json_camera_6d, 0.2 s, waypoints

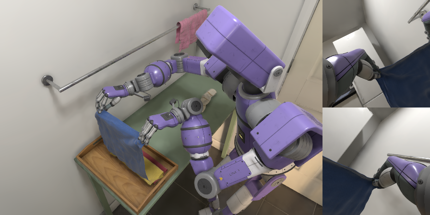R -254 11 927, -63 75 21, -61 -31 -73, 0, tips 14 41 125, 21 50 126, 4 49 127, -13 47 122. L -68 113 810, -62 77 18, 54 24 81, 0, tips 15 -41 125, 22 -51 126, 3 -49 126, -12 -47 121. Base. Camera 972, -2 -74 -68
{"right": {"position": [-0.254, 0.011, 0.927], "rotation": [0.484, 0.582, -0.654, -0.612, -0.309, -0.728], "gripper": 0.000, "thumb": [0.014, 0.041, 0.125], "index": [0.021, 0.050, 0.126], "middle": [0.004, 0.049, 0.127], "ring": [-0.013, 0.047, 0.122]}, "left": {"position": [-0.068, 0.113, 0.810], "rotation": [-0.573, -0.595, 0.564, 0.541, 0.243, 0.805], "gripper": 0.000, "thumb": [0.015, -0.041, 0.125], "index": [0.022, -0.051, 0.126], "middle": [0.003, -0.049, 0.126], "ring": [-0.012, -0.047, 0.121]}, "base": [0.000, 0.000, 0.000]}

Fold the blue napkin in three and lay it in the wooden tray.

{"right": {"position": [-0.254, 0.012, 0.928], "rotation": [0.484, 0.582, -0.653, -0.612, -0.308, -0.728], "gripper": 0.000, "thumb": [0.017, 0.057, 0.119], "index": [0.020, 0.040, 0.122], "middle": [0.004, 0.044, 0.124], "ring": [-0.013, 0.047, 0.122]}, "left": {"position": [-0.068, 0.114, 0.811], "rotation": [-0.573, -0.594, 0.564, 0.541, 0.242, 0.805], "gripper": 0.000, "thumb": [0.016, -0.058, 0.119], "index": [0.020, -0.041, 0.122], "middle": [0.004, -0.042, 0.123], "ring": [-0.012, -0.048, 0.121]}, "base": [0.000, 0.000, 0.000]}
